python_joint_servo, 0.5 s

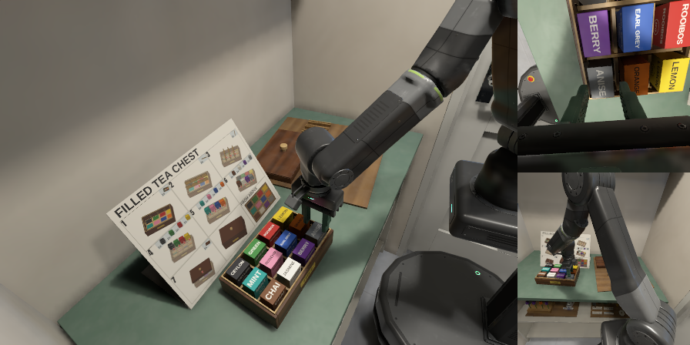R joints -43 45 84 0 51 -36, 484 303 101, 0 0 -100, 98 -19 0, 41. Torso joints 473. Base. Camera 348 755 667, 41 -65 -64, -89 -45 -11
arm.servo_j([-0.743, 0.787, 1.470, 0.004, 0.884, -0.637])
arm.gripper.move(0.041)
torso.move(0.473)
base.move(0.000, 0.000, 0.000)

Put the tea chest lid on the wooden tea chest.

arm.servo_j([-0.512, 0.746, 1.408, -0.004, 0.987, -0.452])
